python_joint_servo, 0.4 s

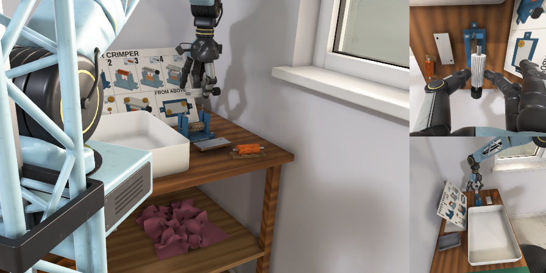R joints -2 50 3 71 -3 59 -42, 883 60 166, 0 0 -100, 67 74 0, 24, tips 0 -25 175, 30 98 176, 0 22 178, -30 98 176. Torso joints 475. Camera -387 -409 522, 88 31 -36, 35 -94 4
arm.servo_j([-0.041, 0.872, 0.055, 1.239, -0.047, 1.037, -0.733])
arm.gripper.move(0.024)
arm.move_thumb(0.000, -0.025, 0.175)
arm.move_index(0.030, 0.098, 0.176)
arm.move_middle(0.000, 0.022, 0.178)
arm.move_ring(-0.030, 0.098, 0.176)
torso.move(0.475)

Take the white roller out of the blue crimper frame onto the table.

arm.servo_j([-0.032, 1.085, 0.013, 0.882, -0.016, 1.181, -0.600])
arm.gripper.move(0.009)
arm.move_thumb(0.000, -0.011, 0.170)
arm.move_middle(0.000, 0.001, 0.170)
